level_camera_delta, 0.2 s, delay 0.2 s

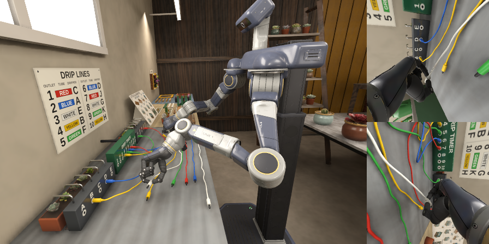R -115 397 1062, -23 75 62, -90 8 -42, 2, tips 17 34 107, 18 56 109, 7 45 63, -10 43 56, -22 42 51. L -133 389 513, -12 73 -68, 97 -5 -22, 2, tips 17 -35 106, 20 -58 108, 7 -45 63, -10 -43 56, -22 -41 51. Base. Camera 458, -1 30 95, 100 4 0

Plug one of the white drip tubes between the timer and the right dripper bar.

R469483511504473495498t503520487i504480485m500499501r500500500l501499501 L474489582495533496498t501490495i501510495m500500500r501500499l501500500
